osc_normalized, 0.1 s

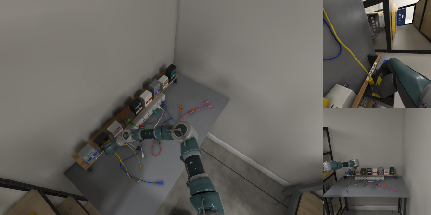R 594 -487 138, 59 -33 -74, 46 89 -3, 16, tips 15 25 124, 15 69 126, 6 43 73, -10 41 64, -22 40 58. Base. Camera 225 -186 1119, 7 -55 -83, -99 -13 0

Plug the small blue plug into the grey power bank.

[-0.109, 0.044, 0.018, -0.001, -0.003, 0.126, 0.67, 0.000, 0.000, 0.000, 0.000, 0.000, 0.000, 0.000, 0.000, 0.000, 0.000, 0.000, 0.000, 0.000, 0.000, 0.000, 0.000, 0.000, 0.000]
